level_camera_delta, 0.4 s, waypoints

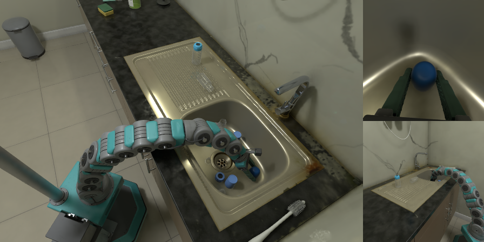R 364 884 358, 62 76 -22, -34 0 -94, 45. Camera 904, 3 81 59, 100 -4 0

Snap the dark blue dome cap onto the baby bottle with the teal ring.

R459369526500497500497
